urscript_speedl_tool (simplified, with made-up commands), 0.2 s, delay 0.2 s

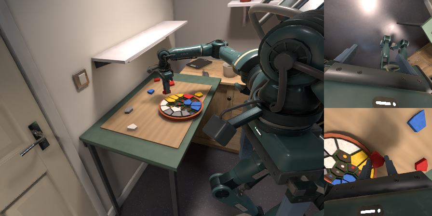R -27 552 1019, 0 100 0, -35 0 94, 37. L 129 279 190, 0 100 0, -6 0 100, 110. Base. Camera 626, -5 55 83, 100 10 0

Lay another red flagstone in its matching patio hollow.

right: speedl(in_tool([0.006, -0.074, 0.002, -0.01, 0.00, -1.37]), a=5)
right: rq_move(185)
left: speedl(in_tool([0.000, 0.000, 0.000, 0.00, 0.00, 0.00]), a=5)
left: rq_move(0)
set_base([0.000, 0.000, 0.00])
